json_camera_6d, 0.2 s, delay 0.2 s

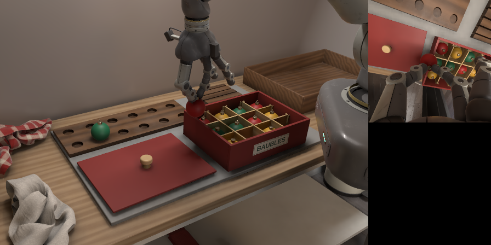R 33 -80 1040, 1 84 54, 69 -40 61, 8, tips 0 -17 176, 30 110 168, 0 14 178, -30 111 168. Base. Camera 628, 3 -87 -49
{"arm": {"position": [0.033, -0.080, 1.040], "rotation": [-0.728, -0.366, 0.580, 0.686, -0.403, 0.606], "gripper": 0.008, "thumb": [0.000, -0.017, 0.176], "index": [0.030, 0.110, 0.168], "middle": [0.000, 0.014, 0.178], "ring": [-0.030, 0.111, 0.168]}, "base": [0.000, 0.000, 0.000]}

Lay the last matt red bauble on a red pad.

{"arm": {"position": [0.126, -0.072, 1.032], "rotation": [-0.501, -0.443, 0.744, 0.865, -0.291, 0.409], "gripper": 0.000, "thumb": [0.000, -0.014, 0.175], "index": [0.030, 0.110, 0.168], "middle": [0.000, 0.010, 0.176], "ring": [-0.030, 0.110, 0.168]}, "base": [0.000, 0.000, 0.000]}
